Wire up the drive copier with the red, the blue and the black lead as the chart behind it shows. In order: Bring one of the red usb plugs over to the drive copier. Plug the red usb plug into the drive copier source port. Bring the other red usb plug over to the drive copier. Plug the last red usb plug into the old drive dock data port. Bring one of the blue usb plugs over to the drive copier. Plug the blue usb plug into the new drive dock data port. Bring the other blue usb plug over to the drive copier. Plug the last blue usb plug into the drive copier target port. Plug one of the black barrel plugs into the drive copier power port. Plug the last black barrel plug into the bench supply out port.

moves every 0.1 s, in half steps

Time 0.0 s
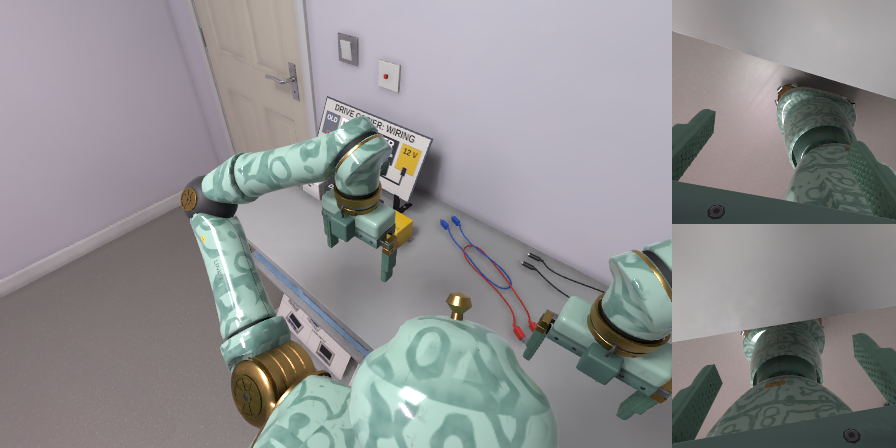C543 R576631306500600500573500432110e619590249 L504621355499600499574500432110e441597371

R500500498500500500460 L500500498500500500460
R504504496498508506460 L502504496494494502460
R512510490494520516460 L508512494484484506460
R522520485487536528460 L516522490472472511460
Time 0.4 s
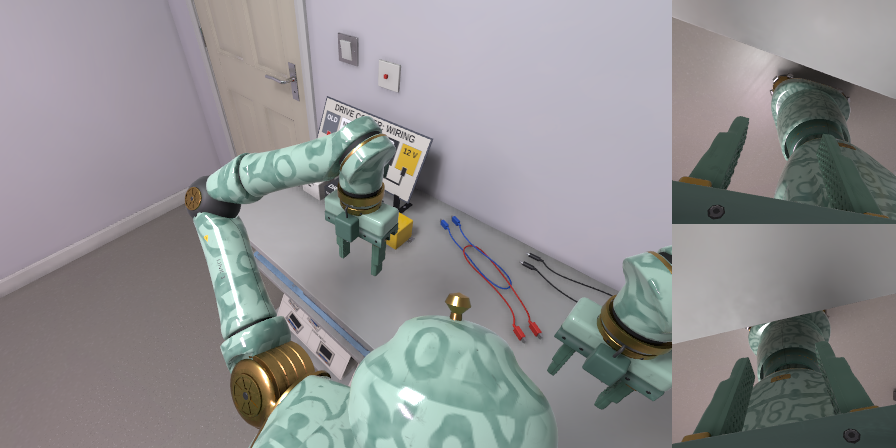C543 R578632304491600497566504425037e621592248 L505622354497600491579497439043e442598373

R529528479481552539500 L524532487462460515500
R533532475476564549500 L529538483451448521500
R531534475472570555500 L533540479445440528500
R529536477468572559500 L535540477443436532500
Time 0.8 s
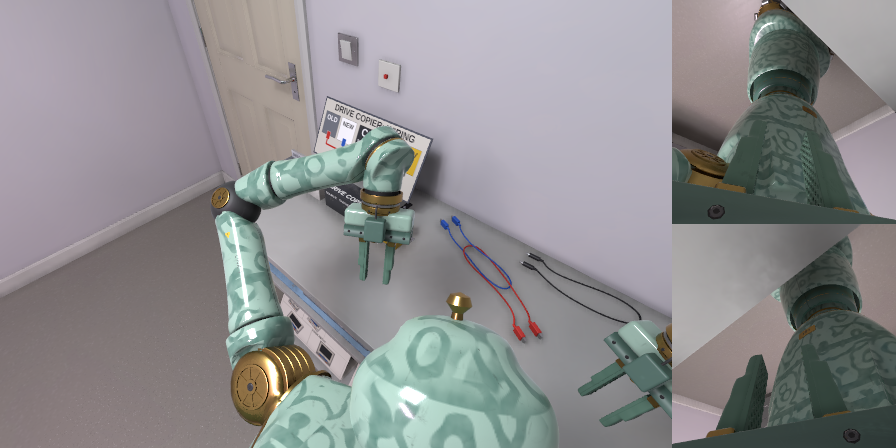C543 R585640299452587493520503402030e632609239 L512631350490588453597498476030e448606379

R525536481464574559500 L537540477443436536500e511552522
R518532487462572559500 L537538479443436540500e500550516
R516532490462570561500e510572422 L537538479441434542500e490554512
R514530498462570561500e501562418 L537536483441434542500
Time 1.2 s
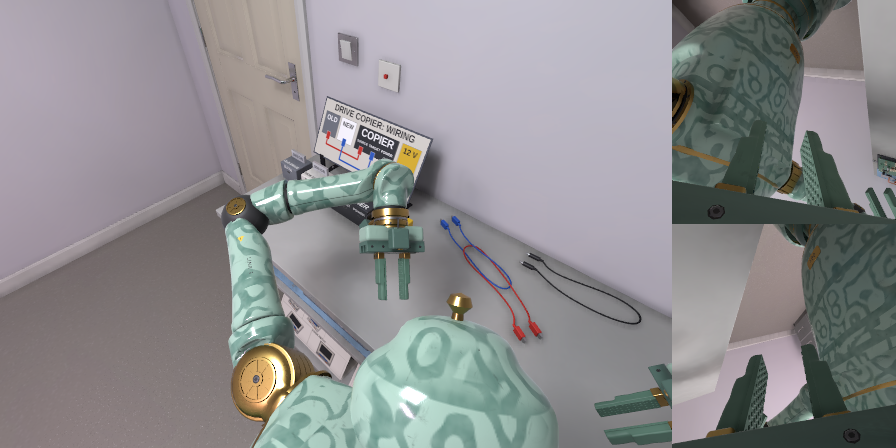C543 R589648297418556509471472408030e637627223 L520640346500557418594529520030e449617383

R512528504460570561500e493554418 L538532485441436542500
R512524512460568561500 L540528489441436544500
R515524520460568561500 L542526495439436544500
R519522529458568561500 L546522503439436544500
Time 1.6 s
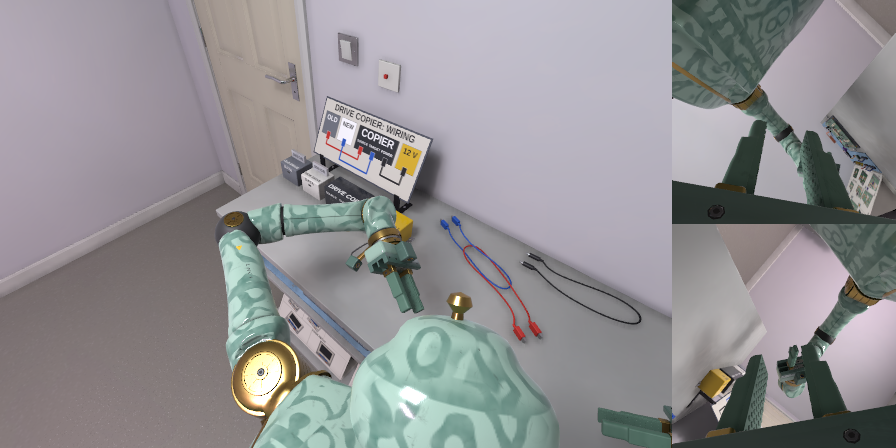C543 R593653301413524542454431445030e634637207 L529646344529521407563570535030e443628383

R521518533458568561500 L548520509441436544500
R529518539456566563500 L549518518441436544500
R535518543456566563500 L551518528439436546500
R539520545456564561500 L553518536441438546500
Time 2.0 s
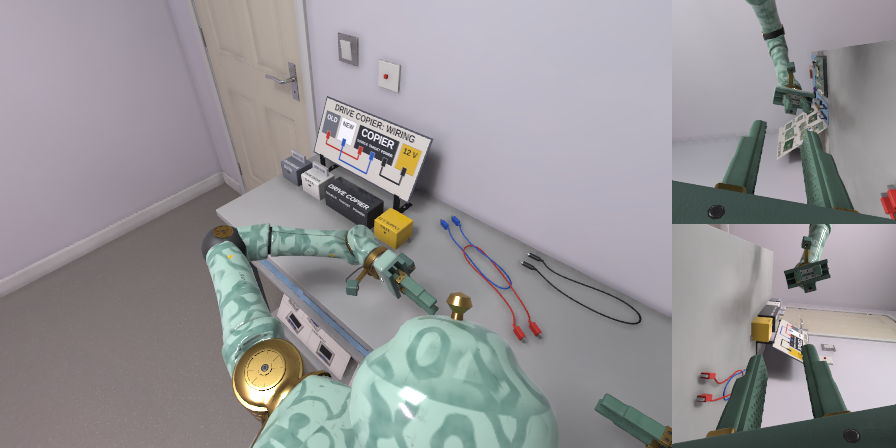C543 R600658309436508576479403492030e630641197 L541650349567499426519597515030e435634380

R543522543458562561500 L551520542443438544500e470504485
R545524539458560559500 L547522547447442542500
R545526535458558557500 L543524549447444542500
R543526529458556557500 L537528549447446542500
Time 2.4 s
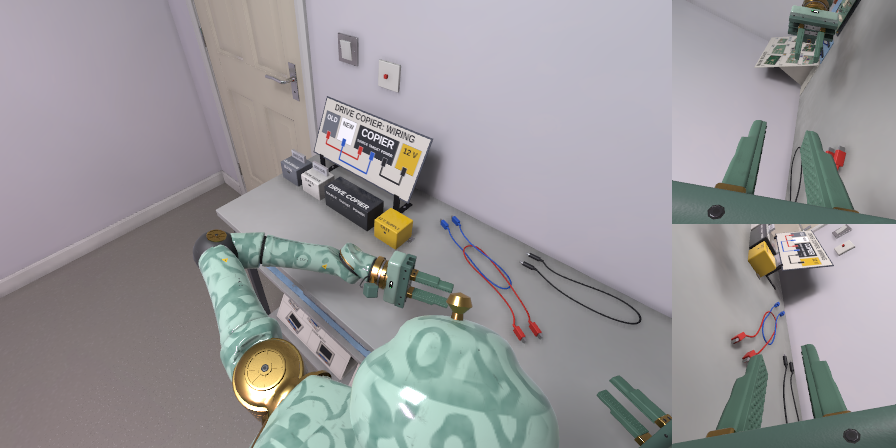C543 R610664317470514594527406523030e629641194 L551655359592502460487596475030e431635378

R539528523460556557500 L533530549449450542500
R535530517460554557500e511468522 L529530547449450540500
R530534507458554557500 L523532543449450540500
R522536497456554559500 L511536536447452540500
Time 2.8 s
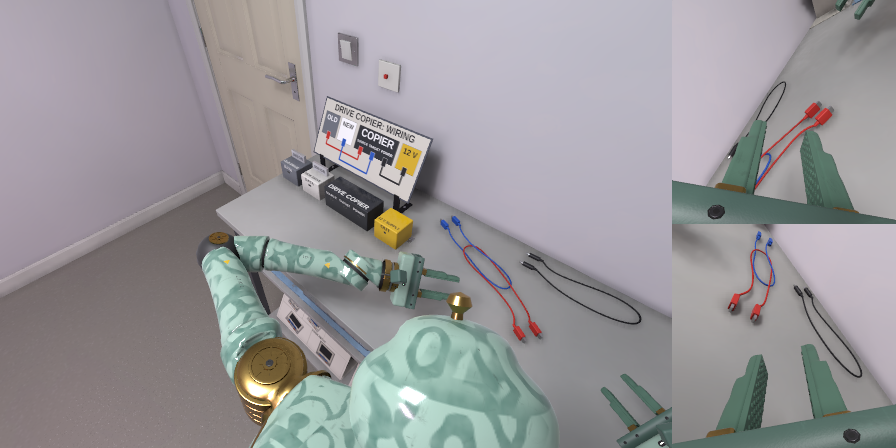C543 R618671319499537593573437526030e631635198 L557663369597522491477571434030e432638378

R516534486458554561500 L503536532445452540500
R507534476458556563500 L497536524443450540500
R499532466456558563500 L490536516443450538500
R489528456456558563500 L478538509443448538500
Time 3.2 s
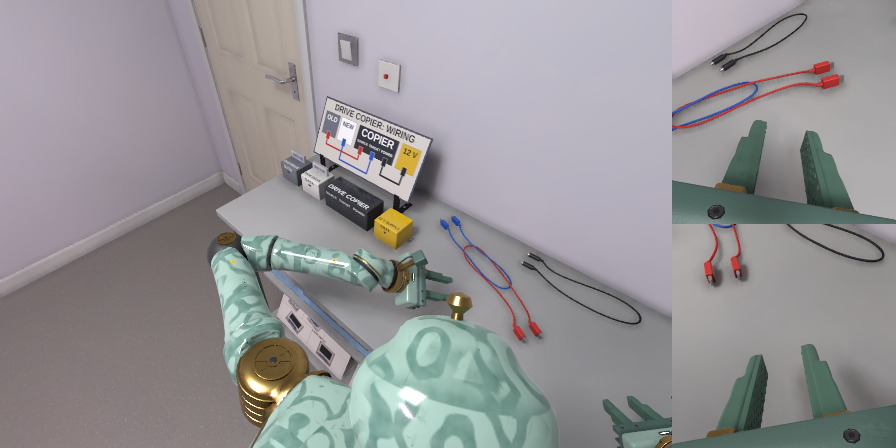C543 R619679313511567573599484500030e633631203 L556672374586550509492530405030e436640380

R482524447458558559500e503466522 L468538501441446540500
R476518439458556555500 L458534491441446540500
R472512435460554551500 L451530482443446540500
R468506437463550543500 L443526476447446540500
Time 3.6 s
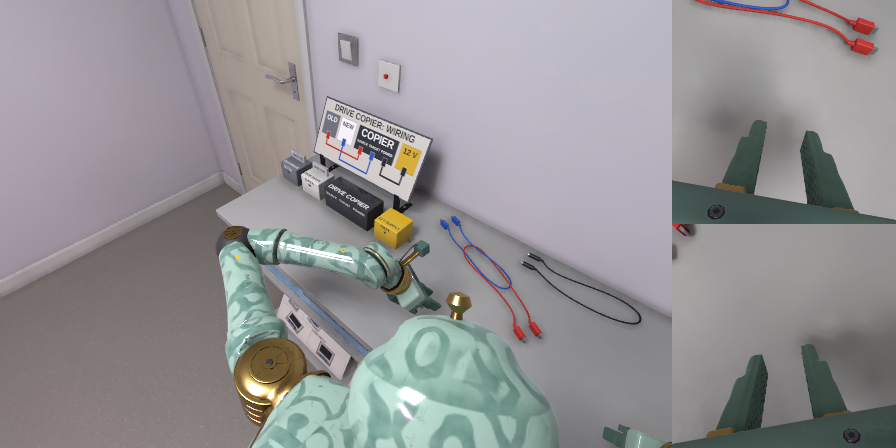C543 R614683299505588547589517458030e633625205 L546679372562578511530490405030e441637382

R470498441463544537500 L435520470451448543500
R475494451469536527500 L433514468457452541500
R481494463477526519500 L437506470465458537500
R489496478488514512500 L449502474473466529500
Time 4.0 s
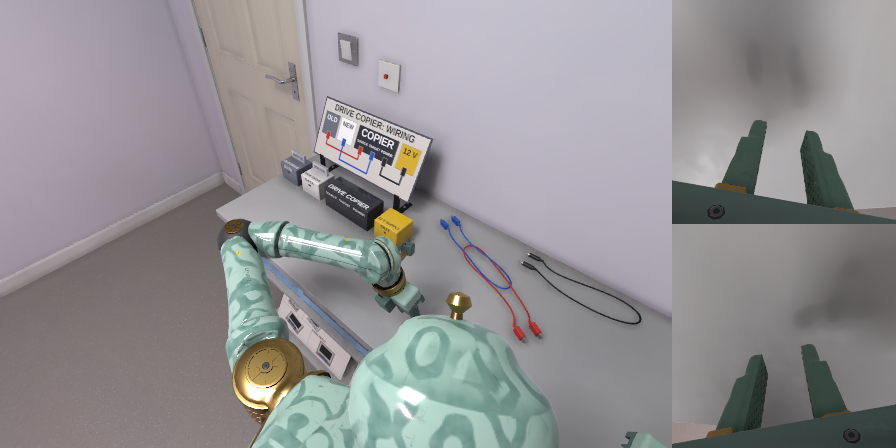C543 R609682289497596528573521435030e633622206 L532682366535594502564478426030e443633383

R496496492 L461498481481476521500e504478500
R498496500498500500500e502492504 L476498489490486514500
Re502488504 L490498496
R500498500 L498498500500500502500
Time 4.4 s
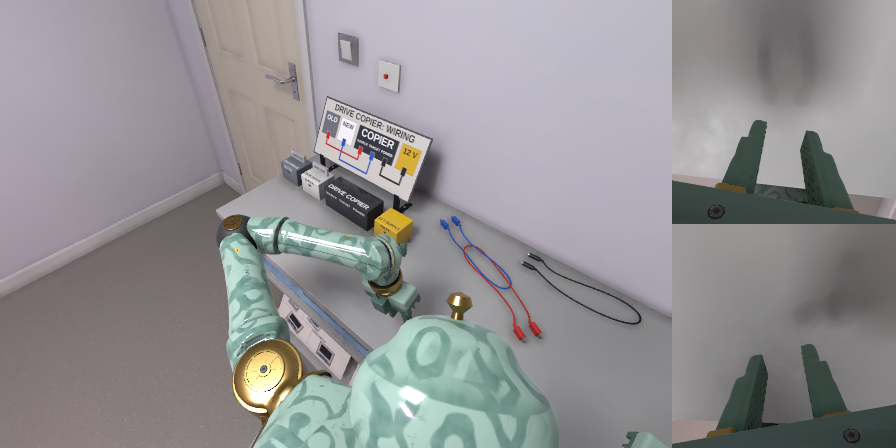C543 R609682289497596526572521434030e633620206 L528682364527596499572479434030e443630383

hold
hold
B500502500
B501508499
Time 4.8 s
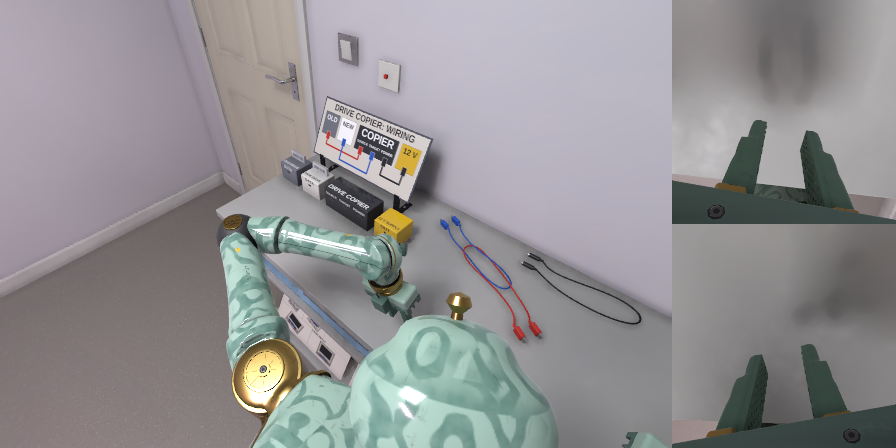C543 R608682289496596526572521434030e632620206 L528682364527596499572480433030e443630383

B502516499
B503524499
B503531498
B504538497
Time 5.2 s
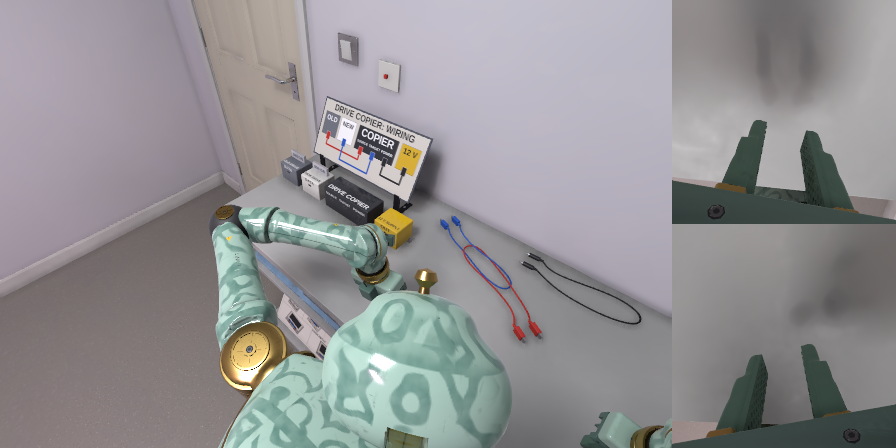C543 R601682297497596526572521433030e626620213 L521682373527596499571479433030e437630391

B505545496
B506552496
R498498502 B507557496
L498500500 B507561496
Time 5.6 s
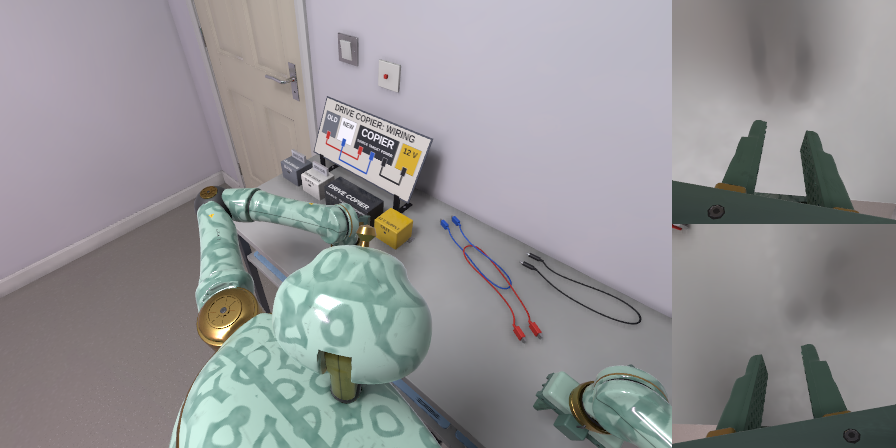C543 R586682314497596526571521432030e611620228 L507682390527596499571479432030e425630408

B507564496
B508568495
B508569495
B508570495
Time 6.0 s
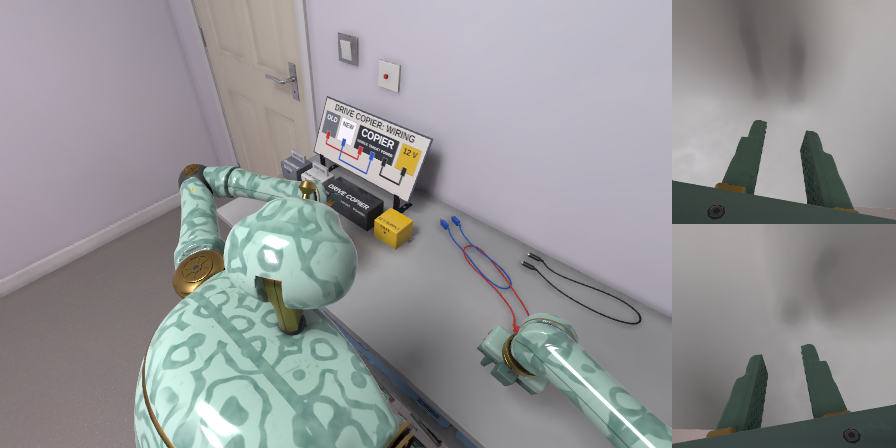C543 R568682335497596526570521431030e592620249 L490682412527596498570479431030e408630431

B508570495
B508569495
B508567495
B507564496
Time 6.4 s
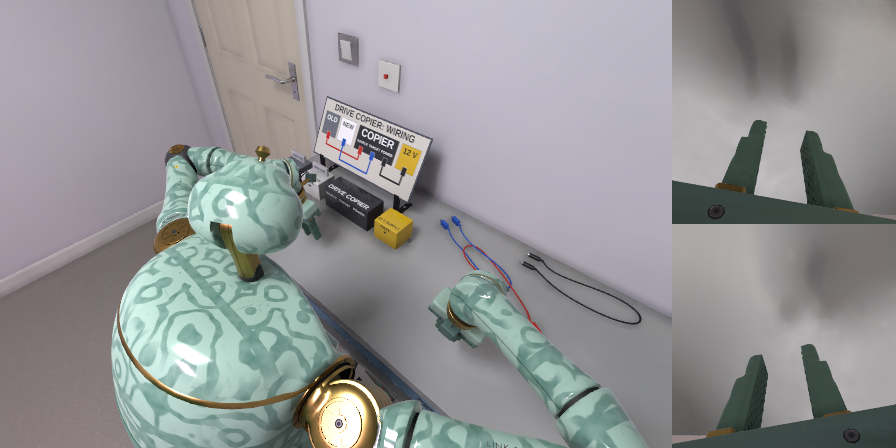C543 R550682357498596526569521430030e572620270 L473682435527596498569479430030e391630456

B507560496
B506555496
B506550496
B505544497
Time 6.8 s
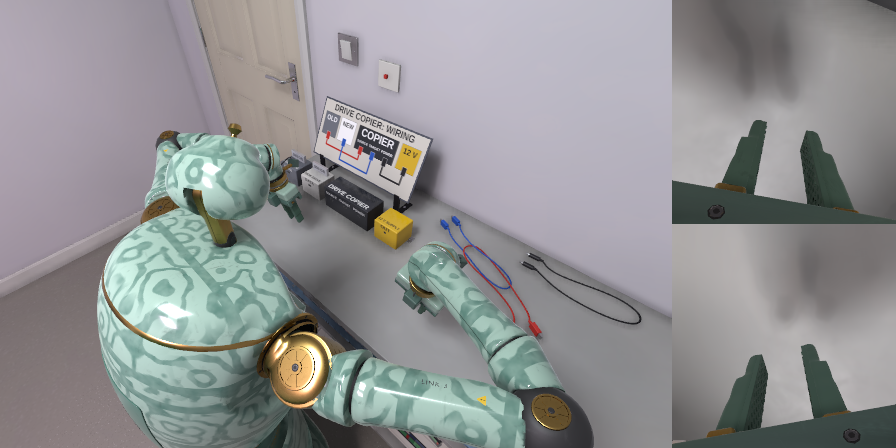C543 R536682374498596526568521430030e557620288 L460682453527596497568479429030e378630475

B504537498
B503530498
B503522498
B502514499
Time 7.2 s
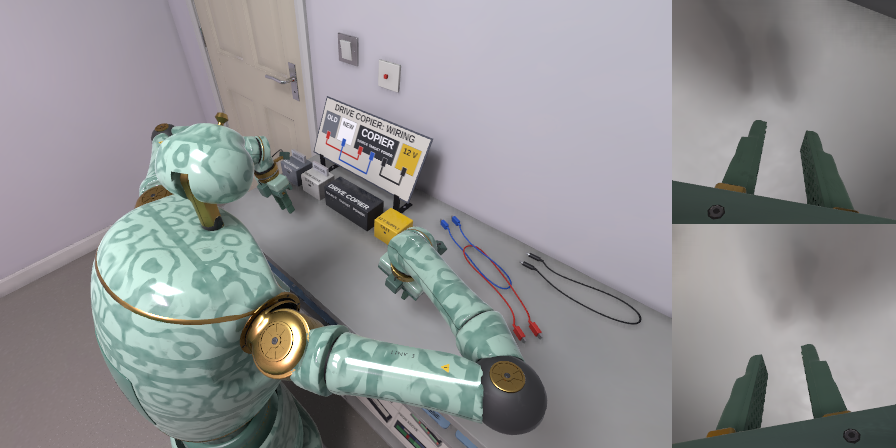C543 R529682383498596526568521429030e548620298 L453682462527596497567479429030e371630486

B501507500
hold
hold
hold
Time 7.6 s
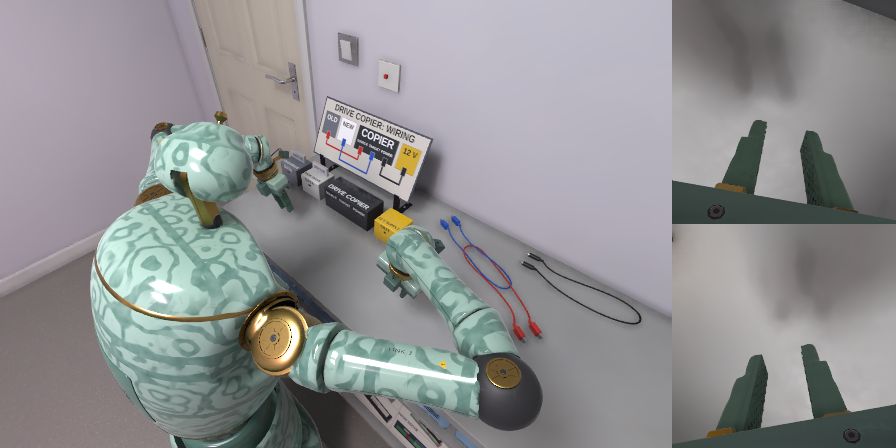C543 R529682383498596527568521429030e547620299 L453682463527596497567479429030e369630488

hold
hold
R498488498e500504498 L498488498e498498498
R498470498e498500496 L498470498e496490496
R498456498502500498500e494490494 L498456498502500498500e496478492
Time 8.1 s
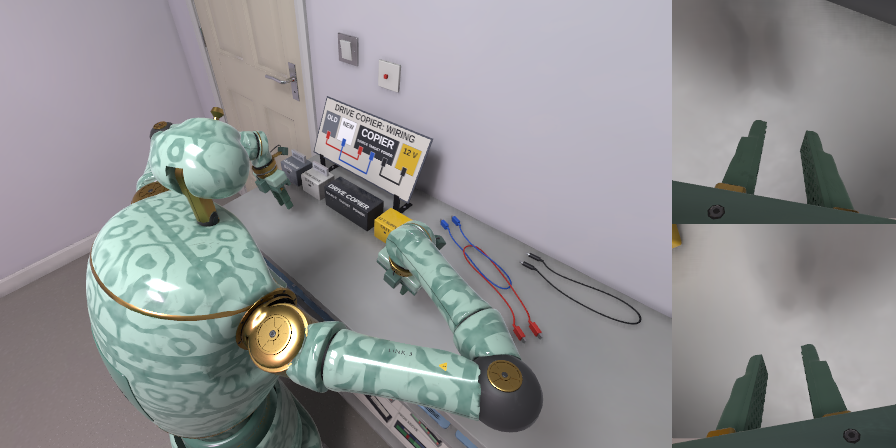C543 R528677383498596527568521429030e547620299 L453677463527596498567479429030e369629487

R498448498e492482496 L498448498e496470490
R498444498e492476498 L498444498500500500500e498464490
R500452500e492474500 L500452500e500464490
R500462500e494476502 L500462500e498468490
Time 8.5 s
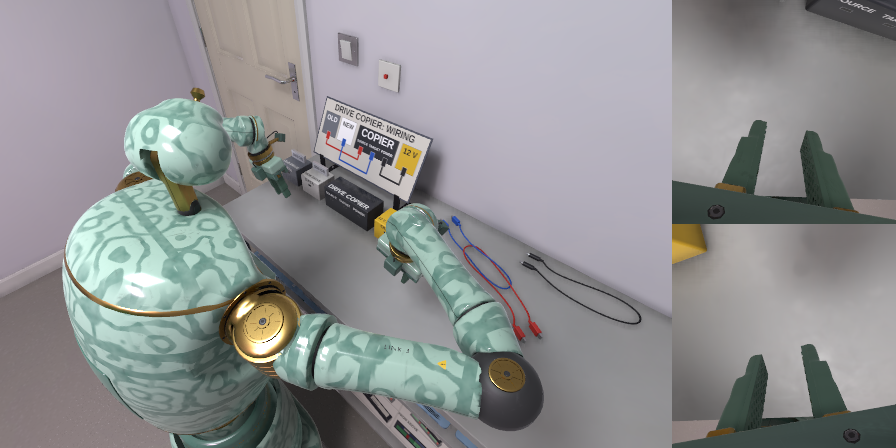C543 R528666383499596527568521429030e545615298 L453666463527596498567479429030e369622485

R500474500498500502500e494482502 L500474500e498474492
R502488500e498498502 Le502488494
R502498502 L502498502498500502500
hold
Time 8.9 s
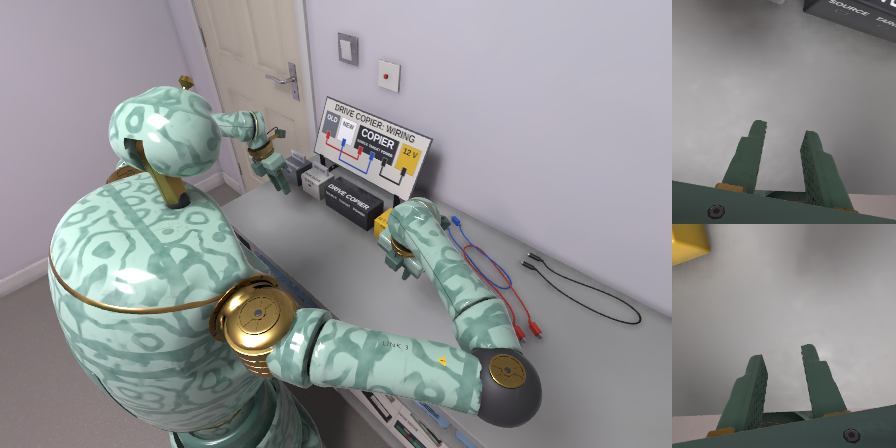C543 R529665383498597526568521429030e545614298 L453665463526596497567479429030e369619484

L500498500
R498496498
R500498498500502500500
R516500492498512502500
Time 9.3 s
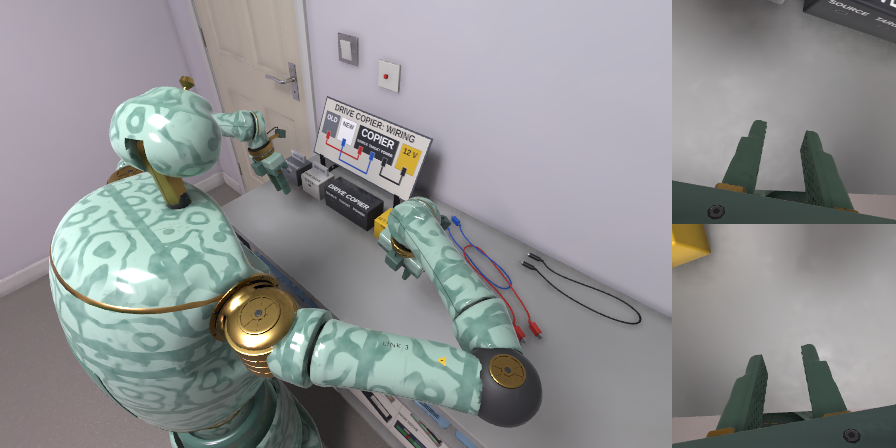C543 R529665383498597526566521428030e545614298 L453664463526596497567479429030e369619484

R534502485496526506500
R559506476496544512500
R577510470494558514500
R587510467490566514500
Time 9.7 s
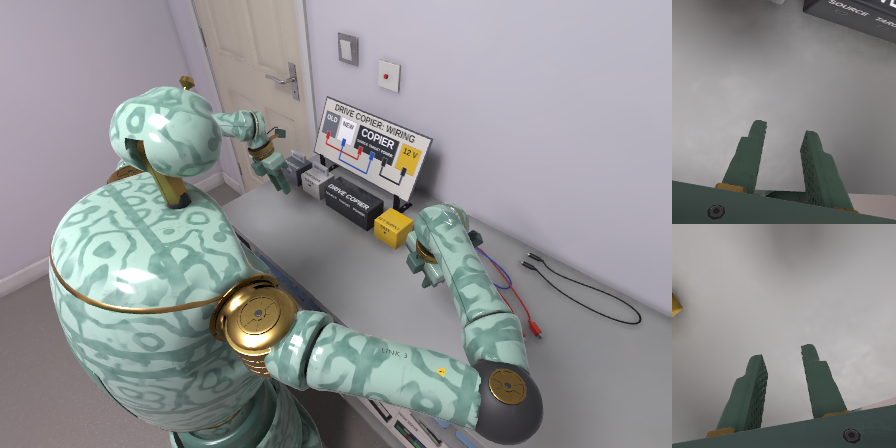C543 R543666378499598522535521409030e543614294 L453664463526596497567479429030e369619484

R589508465490568514500
R589510465490570514500
R591510463490570512500
R591510465490570510500
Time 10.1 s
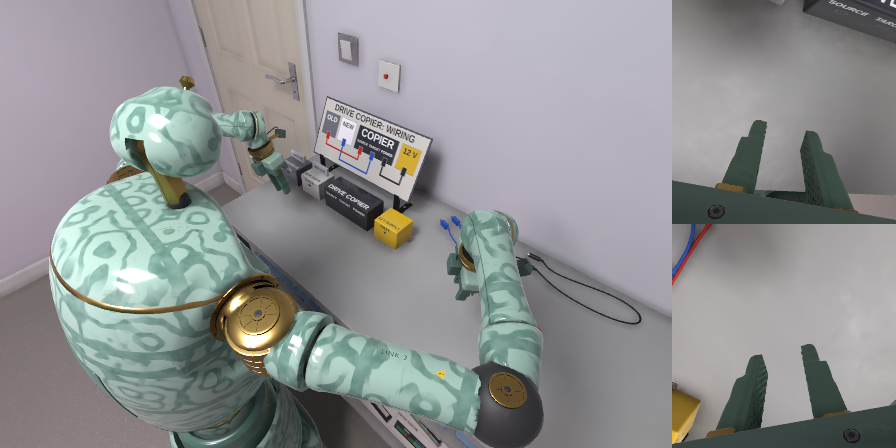C543 R563669370499599515482514403030e543614292 L453664463527596497567479429030e369619484

R589510465490572508500
R591510465490572506500
R591510465492572506500
R581520468492572504500
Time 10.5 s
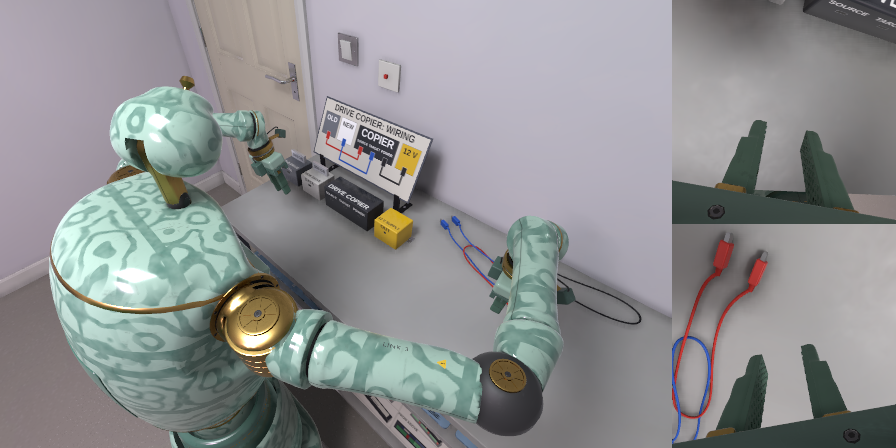C543 R582672362499600508433505426030e544614296 L453664463526596497567479429030e369618484

R571532472490572504500
R557542480490568502500
R545546483492562500500e509504532
R532540487494550498500
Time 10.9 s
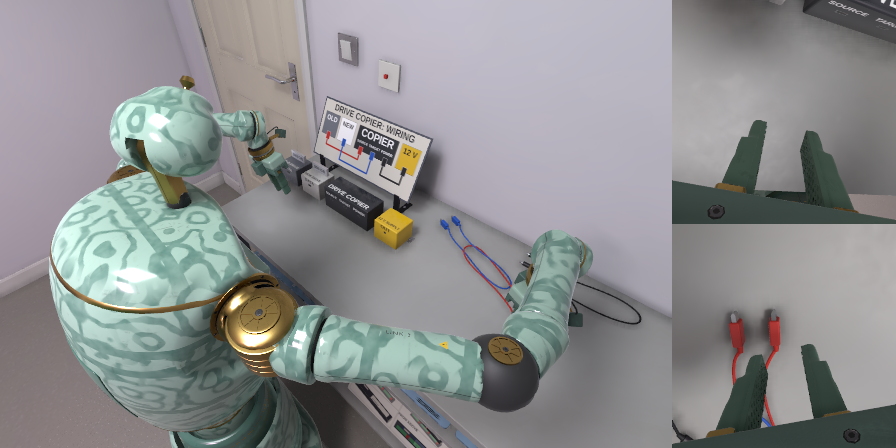C543 R594681357499600501406500466030e546615303 L453664463526596497567479429030e369618484

R524528493496534498500
R512516496498518498500
hold
hold
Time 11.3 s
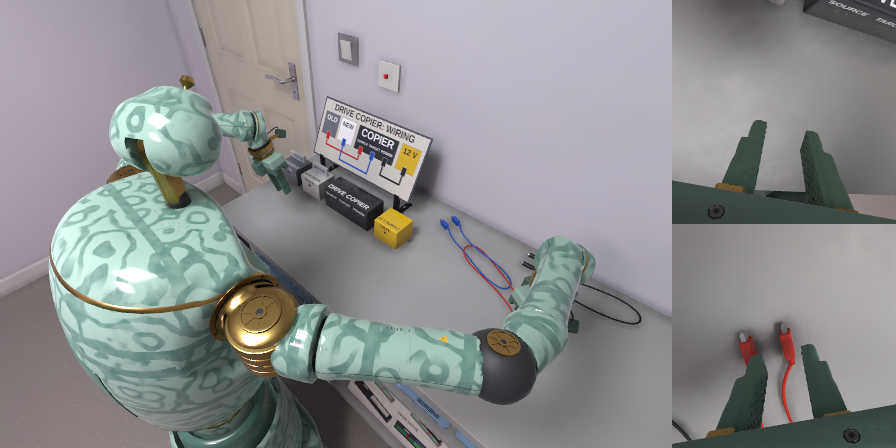C543 R596684357501600499403500477030e546616305 L453664463526596497567479429030e369618484

hold
hold
hold
R498512492500502500500
R498526486500504500500
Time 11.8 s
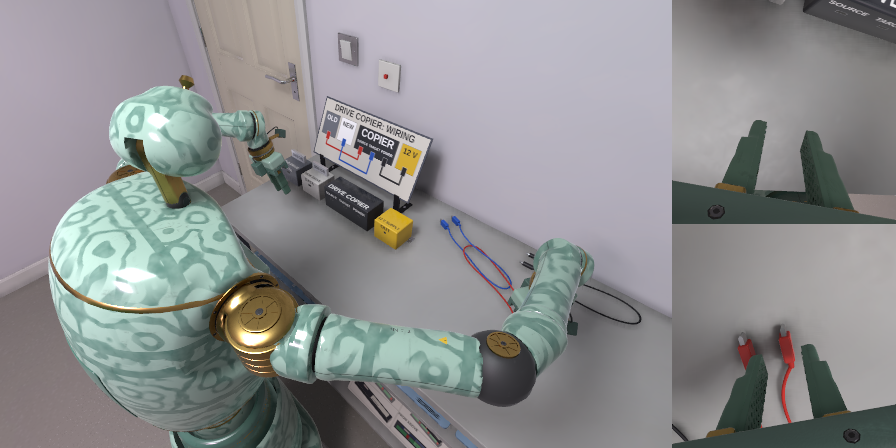C543 R596686356501600499402500478030e546617305 L453664463527596497567479429030e369618484

R498536484500504500500
R498540488
R498534494
R498524498
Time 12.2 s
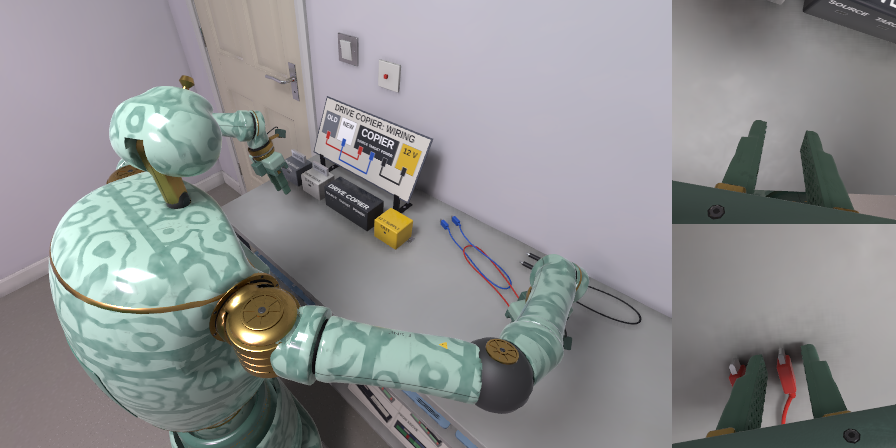C543 R596693354501600499402500479030e546620304 L453664463526596497567479429030e369618484

R498512500
hold
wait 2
R500498498
hold
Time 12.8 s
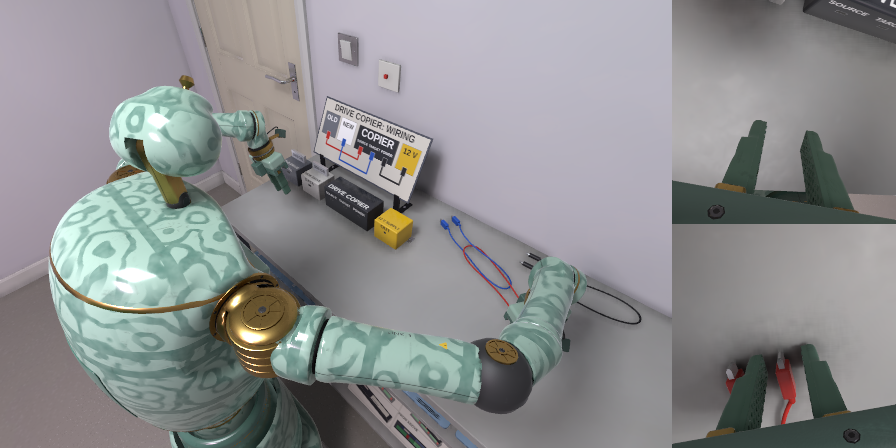C543 R595695354501600499402501479030e546620304 L453664463526596497567479429030e369618484

R500496498
hold
hold
hold
R498500500500502500470
